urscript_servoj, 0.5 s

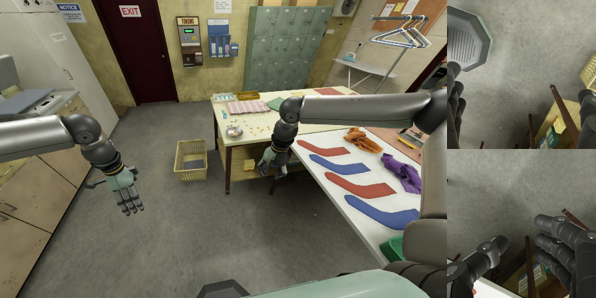R joints 112 49 -119 110 -74 9 104, 500 -277 1134, 0 0 -100, 71 71 0, 29, tips 0 -24 145, 23 23 147, 0 23 146, -23 23 146. L joints 112 50 -119 111 -74 8 -17, 497 284 1132, 1 -1 -100, 97 26 1, 126, tips 0 76 145, 23 -74 147, 0 -74 147, -23 -74 147. Torso joints 926. Base. Camera 138 -12 1657, 72 -12 -69, -16 -99 0
servoj([1.9462, 0.8530, -2.0751, 1.9123, -1.2837, 0.1598, 1.8070]) # right
rq_move(196) # right
set_thumb([0.000, -0.024, 0.145]) # right
set_index([0.023, 0.023, 0.147]) # right
set_middle([0.000, 0.023, 0.146]) # right
set_ring([-0.023, 0.023, 0.146]) # right
servoj([1.9472, 0.8798, -2.0734, 1.9330, -1.2842, 0.1417, -0.2960]) # left
rq_move(0) # left
set_thumb([0.000, 0.076, 0.145]) # left
set_index([0.023, -0.074, 0.147]) # left
set_middle([0.000, -0.074, 0.147]) # left
set_ring([-0.023, -0.074, 0.147]) # left
set_torso([0.926])
set_base([0.000, 0.000, 0.0000])

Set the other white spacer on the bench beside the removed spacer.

servoj([1.9466, 0.8545, -2.0753, 1.9133, -1.2838, 0.1594, 1.8066]) # right
set_index([0.023, 0.022, 0.147]) # right
set_middle([0.000, 0.022, 0.146]) # right
servoj([1.9477, 0.8798, -2.0730, 1.9351, -1.2844, 0.1409, -0.2940]) # left
set_base([0.097, 0.013, -0.1201])
